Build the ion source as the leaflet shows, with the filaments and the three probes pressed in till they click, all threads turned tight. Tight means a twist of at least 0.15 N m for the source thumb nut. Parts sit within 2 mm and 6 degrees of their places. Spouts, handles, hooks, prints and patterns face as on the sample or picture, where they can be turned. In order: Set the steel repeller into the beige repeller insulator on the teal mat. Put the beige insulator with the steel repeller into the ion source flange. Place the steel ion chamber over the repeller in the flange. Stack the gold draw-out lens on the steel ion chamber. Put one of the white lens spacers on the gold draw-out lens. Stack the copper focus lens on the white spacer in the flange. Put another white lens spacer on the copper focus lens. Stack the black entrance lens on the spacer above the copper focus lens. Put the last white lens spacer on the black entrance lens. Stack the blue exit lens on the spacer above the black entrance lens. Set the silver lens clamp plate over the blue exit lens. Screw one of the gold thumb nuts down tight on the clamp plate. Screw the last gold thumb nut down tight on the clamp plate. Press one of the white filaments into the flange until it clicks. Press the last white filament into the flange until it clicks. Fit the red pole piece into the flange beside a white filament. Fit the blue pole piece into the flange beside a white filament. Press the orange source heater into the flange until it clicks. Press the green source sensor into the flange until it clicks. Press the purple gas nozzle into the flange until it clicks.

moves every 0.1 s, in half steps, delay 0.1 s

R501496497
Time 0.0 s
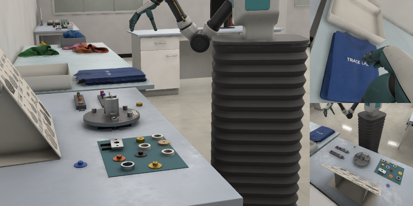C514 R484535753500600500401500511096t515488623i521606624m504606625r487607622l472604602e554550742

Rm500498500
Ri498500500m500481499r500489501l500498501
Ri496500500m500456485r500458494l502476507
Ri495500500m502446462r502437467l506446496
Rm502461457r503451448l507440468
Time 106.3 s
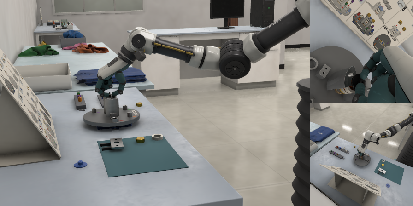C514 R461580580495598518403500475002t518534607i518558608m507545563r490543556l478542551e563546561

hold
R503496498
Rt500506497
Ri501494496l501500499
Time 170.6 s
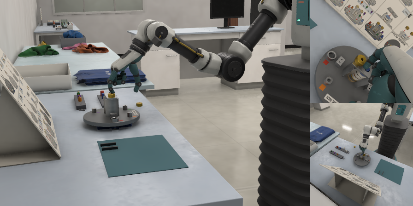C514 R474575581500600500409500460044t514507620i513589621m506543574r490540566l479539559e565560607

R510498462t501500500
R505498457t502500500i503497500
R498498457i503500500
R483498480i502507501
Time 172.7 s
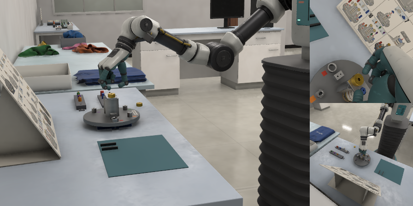C514 R465573574500600500426500433018t517523607i517569608m506543574r490540566l479539559e555550607

R490508494498462501500t500503499i501495499m500500499r500500499l500500499
R496510498500466500500t500500499i500499500m500500501r500500501l500499500
R501514497500472500500t500501500i500501500r500500501
R503516498500482500500t500501500l500500501
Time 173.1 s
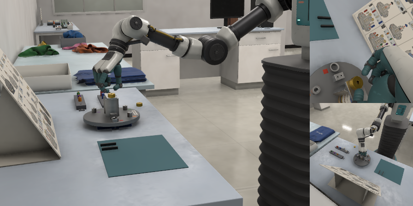C514 R463575573500600500445500417015t517524606i517566608m506543574r490540566l479539559e550544608

R502518499
R503512501
hold
hold
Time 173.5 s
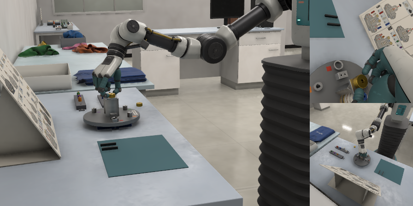C514 R463578573500600500449500414015t517525606i517568608m506543574r490540567l479539560e549543609

hold
Rt501504500i501495500
R502498499
Ri500495500
Rt500498500
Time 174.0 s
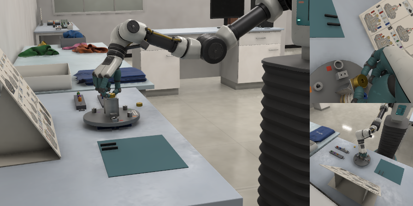C514 R463579573500600500449500414010t517528606i518564608m506543574r490540567l479539560e549543609

Rt500503499i500496498m500500499r500500499l500500499
Rt501510496i502490495m500500497r500500497l501500497
R504496500t501516493i503486491m500500497
Ri503486492m500500497r500500497l501501497
Rt501517493i503484492m500500497r500500497l501500497
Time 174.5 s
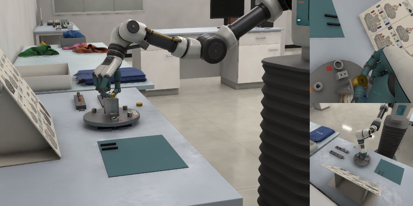C514 R463579573500600500449500414009t518529606i518563607m506543572r490540564l479539557e549543609

Ri503483491m500500497r500500497l500500498
R503496498501512502500m500500497r500500497l500500498
R504498500500552500500
R506498499500590500500t501516491m500500497r500501497l500501498
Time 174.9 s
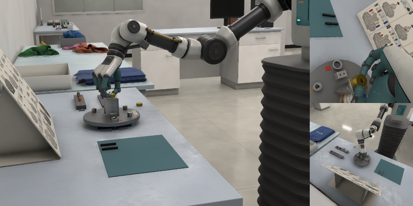C514 R462578573500600500444500417008t518530607i521563608m506543568r490540560l479540554e550544609

R507498500500614500500
R504498500501606502500t505516491m500500497r500501498l500501498
R504498500501568502500
Rm500501498r499501498l500501499
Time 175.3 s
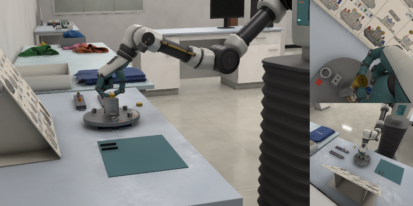C514 R463578573500600500407500463008t513530607i522563608m506543565r490541558l479541552e559552602

hold
Rt509516491m500502499r500501499
R502498499502504499500
R503498501502534499500
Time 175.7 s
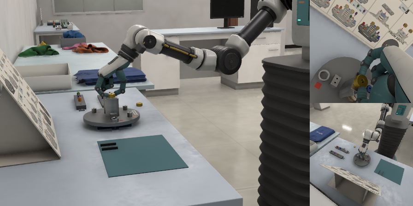C514 R463578573500600500403499474008t512531607i522563608m506545563r490542556l478542551e560553600

R504500500500576500500t510516491r500501500
R504498500500582500500
R504498495501550502500
hold
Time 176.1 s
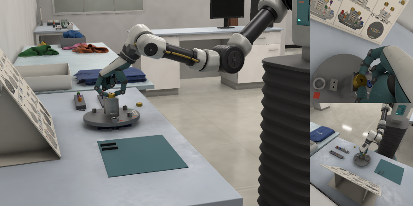C514 R463578574500600500401500513008t512531606i522563608m506545563r490543556l478542551e562551594

Rt511516491
hold
Rt508512495i498486492
Rt502504498i499496498
Rt500499500i501501500
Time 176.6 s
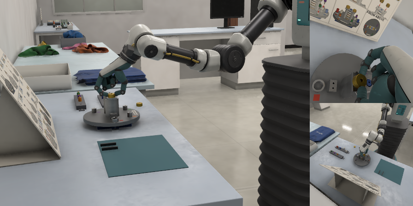C514 R463578574499600501401499516008t512531606i521563608m506545563r490543556l478542551e562551593

Rt500496501i503503500
Rt500495500i501504500
Ri501503500
Rt501499499i499503500m500499503r500499502l500499501
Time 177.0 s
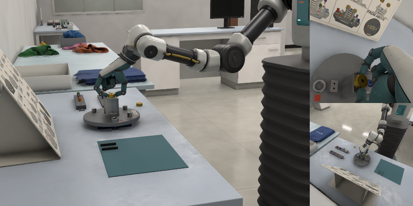C514 R463579574500600500401500516013t512527607i522566608m506545563r490543556l478542551e562550593

Rt503500500i498501500m500499506r500498504l500499504
Rt504500500m500500506r500499503l500499503
Ri498500499m500500506r500499506l501499505
R503494498t502500500i498500500m500499505
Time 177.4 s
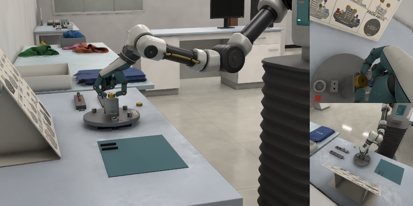C514 R463579574500600501401500517015t514526606i520568608m506544567r490541559l478540554e562550593

R503484498i498500500m500499504r500499505l501499504
R503470501t501500500l500500502
R504448502500496500500
R506438515500494500500m500500501l500500501
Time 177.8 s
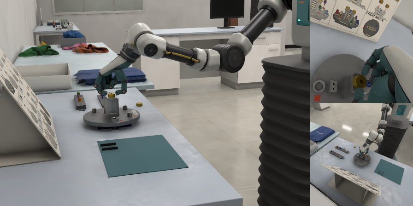C514 R463577574500600500401500517015t517526606i518568608m506544573r490540565l479539559e561550593

R516460546500490500500
R526500580500490500500
R533530599499488498500
R534536601500490500500
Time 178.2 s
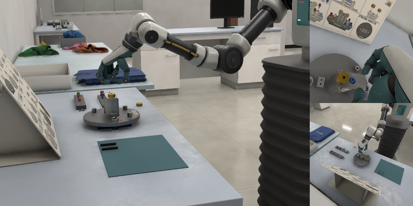C514 R465569579500600500401500512015t517526606i518568608m506543574r490540566l479539560e561553598

R534536601500490500500
R535538598500490500500
R533538599500488500500
R533538599500490500500
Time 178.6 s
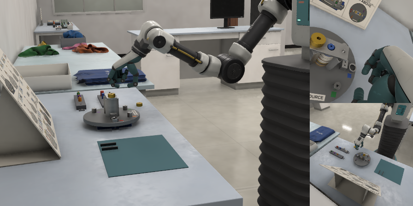C514 R471577599500600500400500505015t517526606i518568608m506543574r490540566l479539560e567564616

R533536599500490500500
R533538599500490500500
R532540597500490500500
R529540588500490500500
